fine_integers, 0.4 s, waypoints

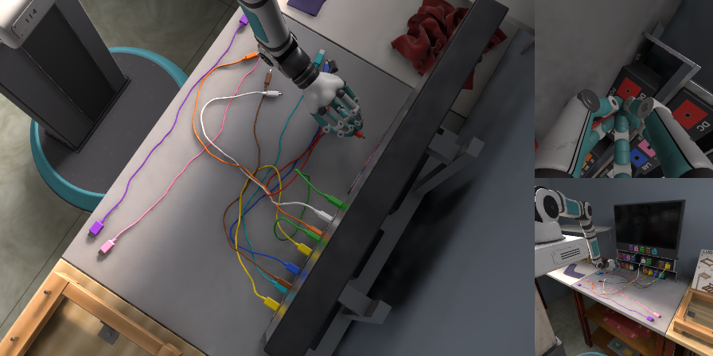R 714 203 54, 90 -11 -41, 33 -43 84, 2, tips 0 -15 145, 4 -5 143, 5 6 144, -5 1 143, -17 -1 144. Base. Camera 748 -245 1274, -11 19 -98, 85 53 1
71371,20320,5364,19078,11006,11296,244,0,-1519,14520,358,-497,14341,488,591,14394,-469,109,14297,-1741,-67,14437,0,0,0

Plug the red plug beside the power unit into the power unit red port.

71638,20427,5321,18945,11027,11276,0,0,-316,13819,-1050,302,13233,-518,-717,13281,632,-893,13294,66,-66,13430,20,1,2
